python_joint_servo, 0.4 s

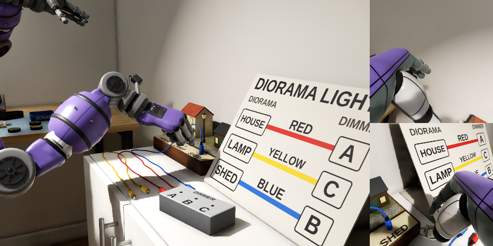R joints 60 26 -8 103 -4 -83 78, 646 -334 896, 55 14 -82, 43 -89 14, 10, tips 15 29 125, 15 65 125, 6 43 74, -10 40 66. L joints 121 50 -45 130 54 -101 119, 517 139 1211, 59 -54 -60, -74 -66 -13, 96, tips 15 12 123, 21 -106 124, 4 -106 125, -13 -107 122. Torso joints 355. Base. Camera 163 -1159 1159, 49 84 -22, 86 -51 0
right.servo_j([1.053, 0.450, -0.134, 1.795, -0.063, -1.453, 1.369])
right.gripper.move(0.010)
right.move_thumb(0.015, 0.029, 0.125)
right.move_index(0.015, 0.065, 0.125)
right.move_middle(0.006, 0.043, 0.074)
right.move_ring(-0.010, 0.040, 0.066)
left.servo_j([2.116, 0.873, -0.792, 2.277, 0.937, -1.757, 2.074])
left.gripper.move(0.096)
left.move_thumb(0.015, 0.012, 0.123)
left.move_index(0.021, -0.106, 0.124)
left.move_middle(0.004, -0.106, 0.125)
left.move_ring(-0.013, -0.107, 0.122)
torso.move(0.355)
base.move(0.000, 0.000, 0.000)

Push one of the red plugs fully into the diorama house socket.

right.servo_j([1.057, 0.597, -0.187, 1.851, 0.059, -1.516, 1.141])
right.move_index(0.015, 0.064, 0.125)
left.servo_j([2.114, 0.873, -0.793, 2.278, 0.936, -1.756, 2.074])
